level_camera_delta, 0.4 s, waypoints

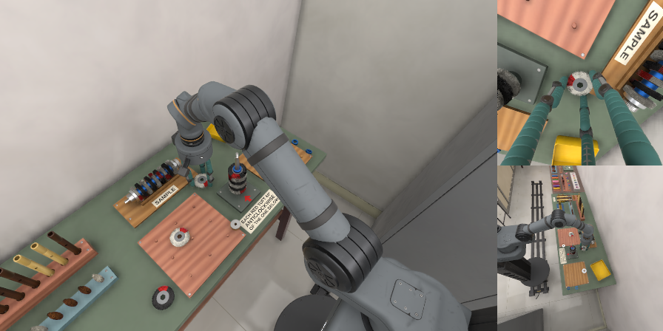R -142 718 481, 0 100 0, -87 0 -49, 53. Base. Camera 726, 2 80 60, 100 -2 0

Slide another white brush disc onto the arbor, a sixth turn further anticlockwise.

R501488500500500500494 B500500500
